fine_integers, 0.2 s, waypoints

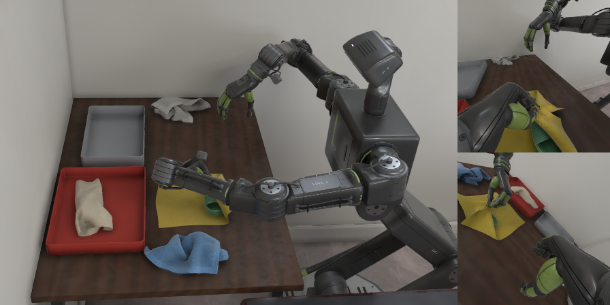R 375 -256 955, 1 -1 -100, 98 21 1, 70, tips 15 5 124, 21 90 126, 4 89 125, -13 90 121, -28 92 108. L 485 0 870, -60 -8 -80, 2 99 -12, 0, tips 15 -51 120, 19 -62 126, 3 -57 124, -13 -53 122, -28 -55 109. Base. Camera 640 1392 1935, -12 -82 -56, -99 11 6
37523,-25571,95489,19648,24358,5,6970,1491,470,12447,2062,8982,12564,396,8898,12532,-1266,8983,12130,-2789,9183,10832,48483,30,86954,-734,-24950,1357,0,1529,-5107,11960,1915,-6220,12631,321,-5669,12430,-1265,-5293,12157,-2758,-5474,10947,0,0,0

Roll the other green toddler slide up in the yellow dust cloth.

37539,-25574,95478,19649,24365,10,6977,1505,436,12446,2066,9005,12566,392,8926,12530,-1270,8963,12130,-2787,9186,10852,49518,-75,85767,-600,-24630,1399,0,1924,-7034,10850,1965,-4012,11783,428,-5010,12082,-1265,-5369,12156,-2750,-5471,10948,-4,-2,0
